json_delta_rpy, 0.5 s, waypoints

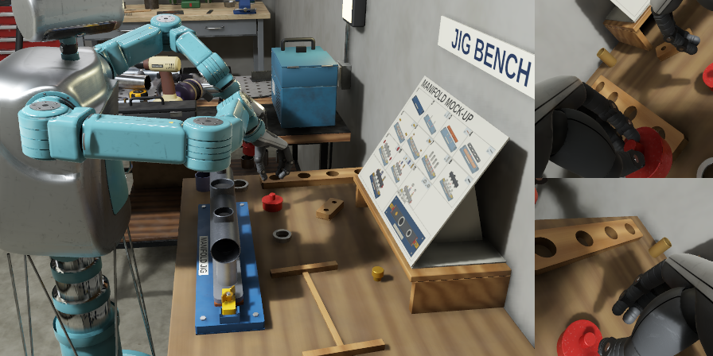R 521 44 101, 0 -1 -100, 93 36 0, 28, tips 15 26 124, 21 68 125, 4 69 125. L 481 206 138, 0 0 -100, -98 22 0, 6, tips 15 -35 124, 22 -58 126, 4 -53 125. Base. Camera 386 -1276 713, 8 90 -43, 100 -10 -1

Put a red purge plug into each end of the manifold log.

{"right": {"position": {"x": 0.6, "y": 0.8, "z": -22.8}, "rotation": {"roll": 0.2, "pitch": -0.1, "yaw": -1.1}, "thumb": {"thumb_x": -0.5, "thumb_y": -0.4, "thumb_z": -0.5}, "index": {"index_x": 0.0, "index_y": 0.2, "index_z": 0.0}, "middle": {"middle_x": 0.0, "middle_y": -0.4, "middle_z": 0.8}}, "left": {"position": {"x": -0.1, "y": -0.1, "z": 0.8}, "grip": 0.00, "thumb": {"thumb_x": 2.5, "thumb_y": -19.0, "thumb_z": -7.0}, "index": {"index_x": -2.0, "index_y": 16.6, "index_z": -6.9}, "middle": {"middle_x": -0.2, "middle_y": 4.4, "middle_z": -2.5}}, "base": {"forward": 0.0, "left": -0.1, "turn_left": 0.0}}
